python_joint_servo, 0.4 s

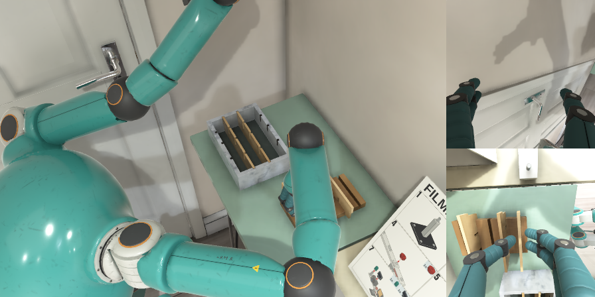R joints 115 96 -72 115 -75 91 66, 467 -318 98, 0 1 -100, -94 34 1, 14, tips 0 -16 145, 12 15 147, -12 15 146. L joints 164 -19 93 43 38 113 -128, 529 102 440, 13 81 -57, -20 -54 -82, 126, tips 0 75 145, 12 -74 147, -12 -74 147. Torso joints 308. Base. Camera -13 -714 1047, 38 53 -76, 73 -67 -11
right.servo_j([2.012, 1.668, -1.262, 2.002, -1.316, 1.582, 1.159])
right.gripper.move(0.014)
right.move_thumb(0.000, -0.016, 0.145)
right.move_index(0.012, 0.015, 0.147)
right.move_middle(-0.012, 0.015, 0.146)
left.servo_j([2.854, -0.340, 1.623, 0.755, 0.658, 1.968, -2.236])
left.gripper.move(0.126)
left.move_thumb(0.000, 0.075, 0.145)
left.move_index(0.012, -0.074, 0.147)
left.move_middle(-0.012, -0.074, 0.147)
torso.move(0.308)
base.move(0.000, 0.000, 0.000)

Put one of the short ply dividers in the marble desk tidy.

right.servo_j([1.976, 1.698, -1.273, 2.008, -1.334, 1.549, 1.126])
right.move_thumb(0.000, -0.016, 0.146)
right.move_middle(-0.012, 0.014, 0.146)
left.servo_j([2.854, -0.339, 1.623, 0.753, 0.658, 1.969, -2.236])
